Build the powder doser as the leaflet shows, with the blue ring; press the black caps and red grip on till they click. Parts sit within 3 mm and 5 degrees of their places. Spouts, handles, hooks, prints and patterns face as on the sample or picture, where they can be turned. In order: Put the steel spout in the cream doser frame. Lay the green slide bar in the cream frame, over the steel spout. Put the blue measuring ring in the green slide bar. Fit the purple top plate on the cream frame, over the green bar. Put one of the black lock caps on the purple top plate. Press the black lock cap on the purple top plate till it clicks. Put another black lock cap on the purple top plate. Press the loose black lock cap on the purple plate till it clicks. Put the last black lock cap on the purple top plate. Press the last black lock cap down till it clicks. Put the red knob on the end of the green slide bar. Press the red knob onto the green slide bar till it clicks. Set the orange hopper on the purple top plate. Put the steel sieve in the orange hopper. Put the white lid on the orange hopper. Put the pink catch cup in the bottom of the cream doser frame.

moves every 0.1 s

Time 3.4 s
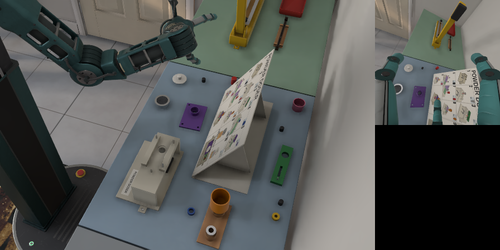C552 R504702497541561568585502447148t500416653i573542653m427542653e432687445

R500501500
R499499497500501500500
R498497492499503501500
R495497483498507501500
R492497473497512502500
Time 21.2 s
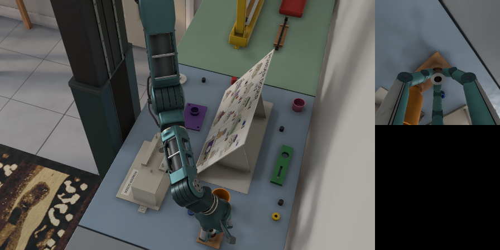C552 R516779368500600500400500503021t500482653i517510654m484509653e485705431

Rt500503497i492495494m508495494
Rt500506495i488493492m512493492
Rm511494493
hold
hold
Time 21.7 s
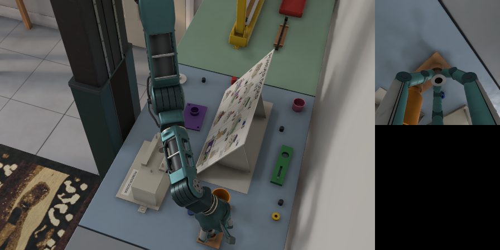C552 R516779368500600500400500503018t500484650i516509652m485509651e485705431

hold
R501494500m511494494
R500488500i491494495m509495496
R500483500
R499479501
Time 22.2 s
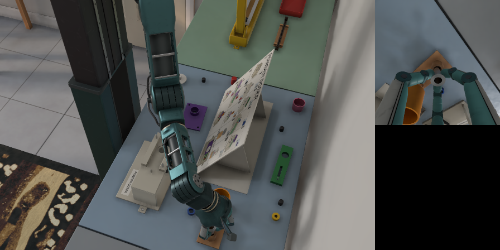C552 R516773368500600499400500503016t500484650i515508651m486508651e485705432

R496475506501501500500
R492474512501502500500
R484477524500505500500
R477481536500507500500
R473486544501508500500
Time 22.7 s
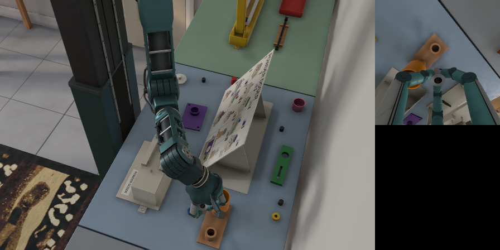C552 R510761378500600499400500509016t500484650i515508651m486508651e481709445

R472489545501508500500
R472491545501508500500
R474491544501508500500i491494495m509494495
R474491545502509501500
R474490545502509501500i492494495m509493495
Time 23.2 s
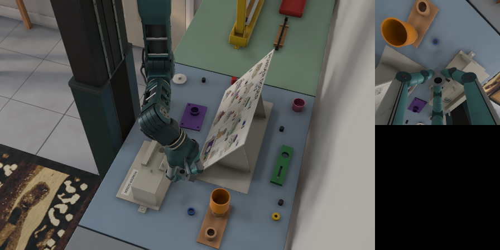C552 R494754405501600501404500527016t500484650i515508651m486508651e478711471

R474491544501508501500i492494495m509493495
R475492543500508500500t500505498i492494495m508493495
R478493539500507501500i492494496m508493495
R480495534500506501500i492494496m508493495
R483500529500505501500i492494495m508493495
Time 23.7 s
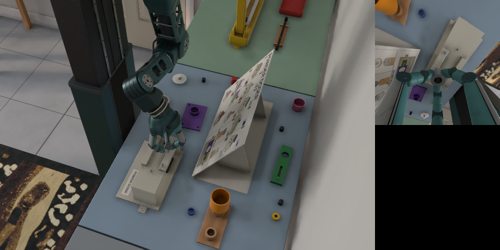C552 R482749426501600500408501539016t500484650i515508651m486508651e488707492

R487505523500505501500i492494495m508493495
R491510516500503501500i492494495m508493495
R494512510i492494496m508493495
R497511505500501500500i492494496m508493495
R499508502i492494496m508493495
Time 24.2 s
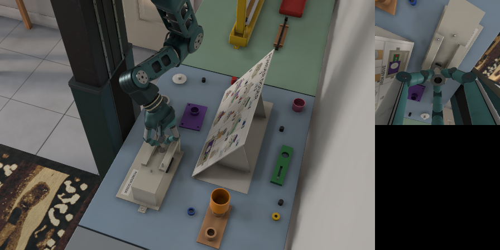C552 R479754433500600499410501543016t500484650i515508651m486508651e498703496

Ri492493495m508493495
Rt500506497i492493495m508493495
Ri492493496m507492495
Ri493493496m507492495
Ri493493496m507492495
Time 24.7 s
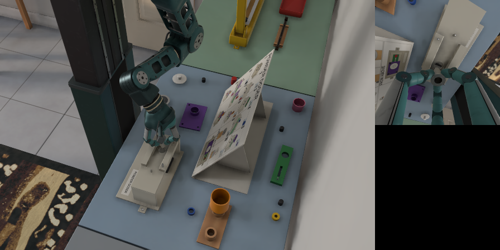C552 R479754433500600500410500543016t500484650i515509651m486508650e499703496

Ri493493496m507492496
Ri493493496m507492496
Ri493493496m507492496
R500502500501500501500i493493496m508492495
R499506499501500502500i493493496m508492495
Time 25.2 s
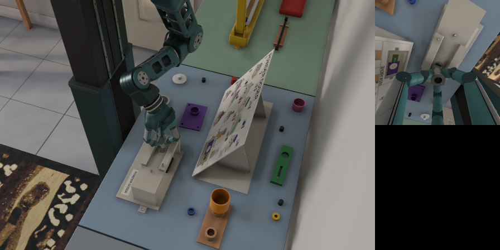C552 R479755433499600500410499543016t500484650i515509651m486508651e498703496

R499509499501500504500i493493496m507492495
R500512499501500504500i493493496m507492495
R501514500i493493496m507492495
R500513500501500501500i493493496m507492495
R500511500i493493496m507492495
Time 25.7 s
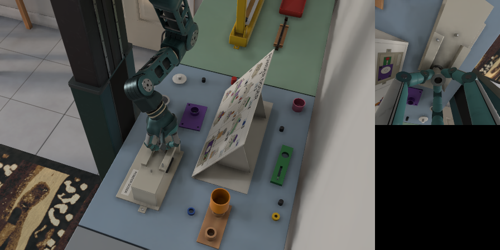C552 R478760433495600502410495543016t500484650i515509651m486508650e495703498

R500507499i493493496m507492495
R500503500i493493496m507492496
R500501500499500500500i493493496m506492496
Ri493493496m506492496
Ri493493496m507492496
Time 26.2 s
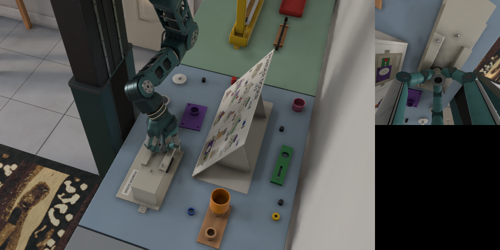C552 R478762432495600501410495543016t500484650i515509651m486508650e495703498

Rt500505498i495494497m505494497
R500500500t500502499i498498499m502498499
Rt500499500i501500500m499500500
R500500500t500499500i501501500m499501500
Rt500498500i502501500m498501500
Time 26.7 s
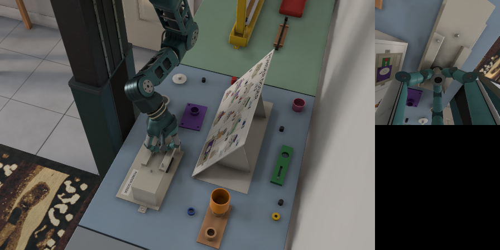C552 R478761433495600502410495543020t500482650i517510652m485509651e495703498

Rt500498500i502501500m498501500
Rt500494500i506503500m494503500
Rt500492502m494504501
R500500500t500491502i505503500m494503501
Rt500490503i503502501m496502501
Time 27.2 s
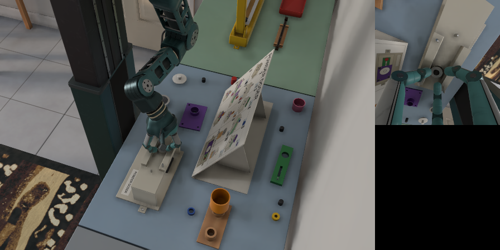C552 R478761433495600501410495543032t500477650i522513652m479512652e495703498

Rt500490503
Rt500492503
hold
R500502500t500493502
R501498500t500493502
R502493498501499500500
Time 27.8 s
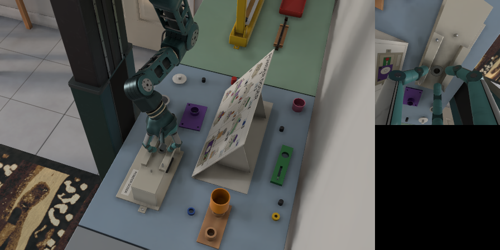C552 R478760433495600501410495543040t500469653i524514653m477514652e495703498

R508491490500495500500t500501500
R515491481499491499500t500502499i504502500m496503500
R523493473498486498500t500496499i509505500m491505501
R528494467498483498500t500495499m491505500
R531496464498482498500
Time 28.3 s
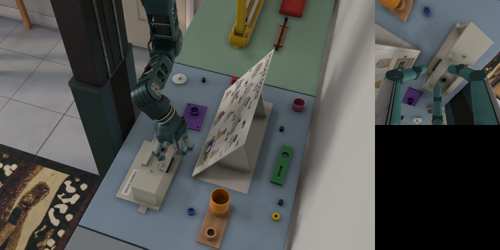C552 R488755421496600499403497525055t500463653i530518653m470517653e482707491

R531498464497482498500
R531499465497482498500
R531499465497482498500
R531499464497482498500
R530499464497482498500
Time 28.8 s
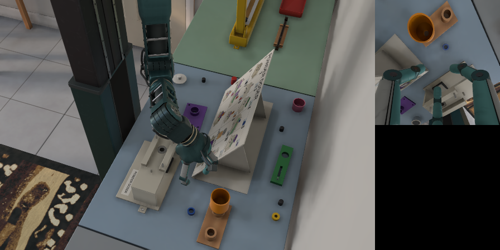C552 R505754402500600493400500491059t500462652i533519653m467519652e478712468

R530500465497482499500
R530500466496482499500
R529501468496482499500
R527501471497482499500
R525501474497482500500
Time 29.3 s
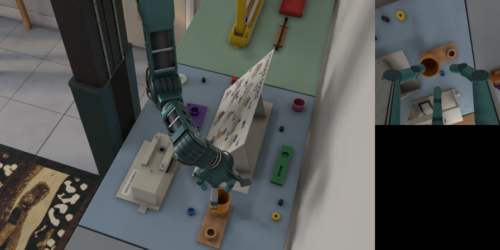C552 R520754384504599488409499458059t500462652i533519653m467519652e484709445

R524501476497481500500
R523502478497482500500
R522502480497482500500
R521503482497482501500
R519503484497482501500
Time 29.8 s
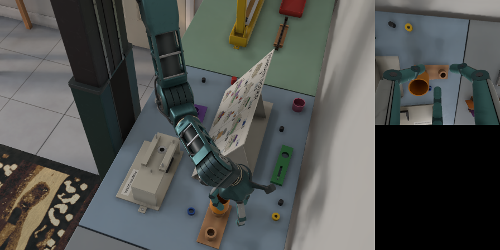C552 R533754372508599485429495430059t500462652i533519653m467519652e492703429

R518503487497482501500
R517504489497482501500
R517504491498482501500
R515504492498482501500
R514504494498482502500
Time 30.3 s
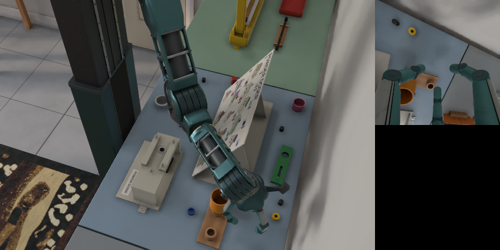C552 R542756366511598484457490410059t500462652i533519653m467519652e500695419

R513505496498482502500
R513505498498482501500
R512505499498482501500
R510505500498481502500
R510505502497481502500
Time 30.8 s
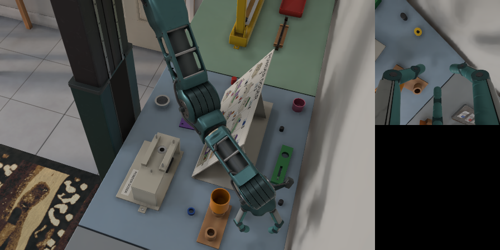C552 R549758365514598484490486402059t500462652i533519653m467519652e507688413

R509506503498482501500
R509507504498482501500
R508506505498482501500
R507506507498482502500
R507506508498482502500
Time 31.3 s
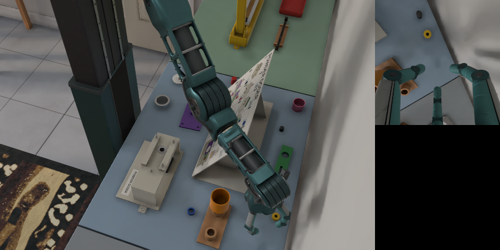C552 R553761367517598486524482405059t500462652i533519653m467519652e513684412

R507507509498482501500
R506507510498482501500
R505507510498482502500
R506507510498482502500
R506506510498482502500
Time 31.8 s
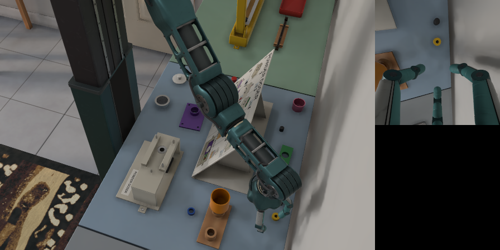C552 R556764372518598488553480417059t500462652i533519653m467519652e517684415

R506506511497482503500
R506506511497482503500
R506507511498482502500
R506506511498482502500
R506506512498482502500
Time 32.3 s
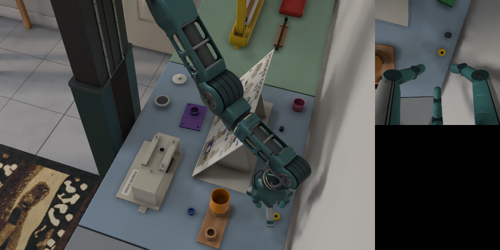C552 R560767379518598490580480444059t500462652i533519653m467519652e521685420

R507506512498482502500
R506507512498482503500
R506506512498482503500
R506506513498482503500
R506506513497482502500
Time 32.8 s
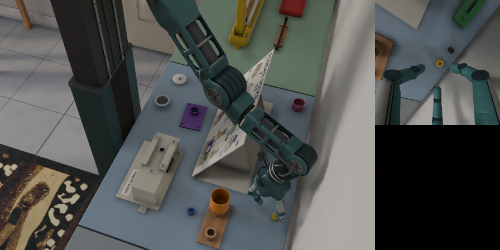C552 R563769386516598493595483475059t500462652i533519653m467519652e523688426

R505506513498482502500
R505506513498482503500
R506505513498482503500
R506506514498482503500
R506506514499482503500
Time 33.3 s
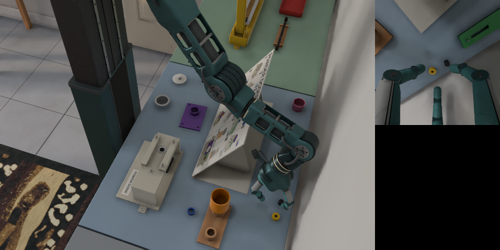C552 R566772392514599494599486506059t500462652i533519653m467519652e524691433

R506505514499482503500
R506505514499482502500
R505505513499484502500
R503504508499490502500
hold
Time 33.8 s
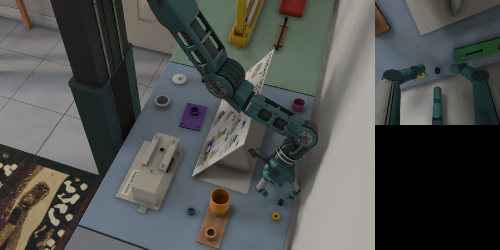C552 R568774400510599496592492537059t500462652i533519653m467519652e525693439

hold
hold
hold
R503503506500492501500
R505505512500485502500
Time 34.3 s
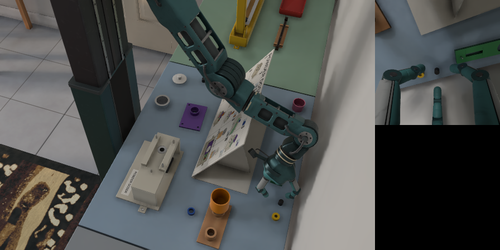C552 R569774401510599496591493542059t500462652i533519653m467519652e525693439

R506506515499482502500
R506505515499481503500
R506505515500481503500
R505506515500482503500
R505506515500483503500
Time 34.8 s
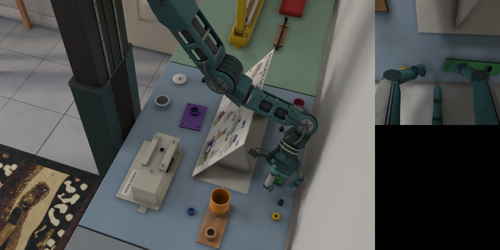C552 R572776409505600498571497570059t500462652i533519653m467519652e524696446

R506505514500483502500
R505504513500484502500
R504504513500485502500
R504504511501488502500
R503504509501490501500
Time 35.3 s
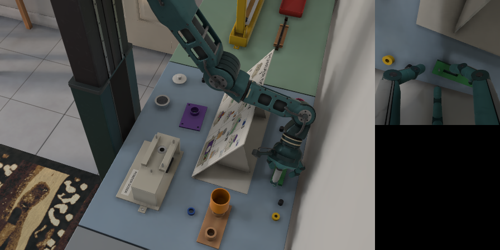C552 R574778416501600500549500587059t500462652i533519653m467519652e523697450

R503503506500492501500
R502503505500493501500
R502502504
R501502503501498500500
hold
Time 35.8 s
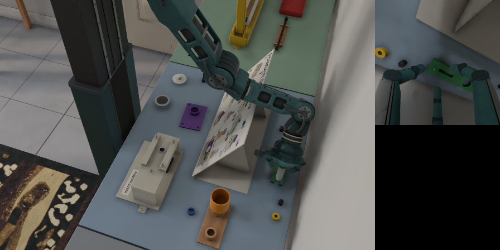C552 R575779419500600500539500592059t500462652i533519653m467519652e523698451

R500501500500499500500
hold
hold
hold
R499506499
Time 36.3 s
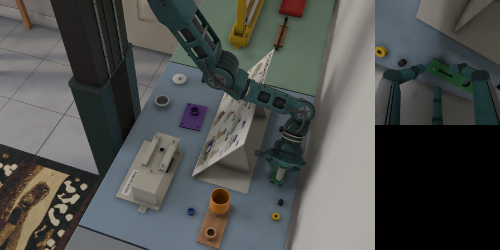C552 R575779419500600500538500592059t500462652i533519653m467519652e523698452

R499511499
R499515498
R499518498t500503500i497498500m502499500
R500516499t500508500i492496500m507496500
R500511499499500500500t500502500i498499500m501499500
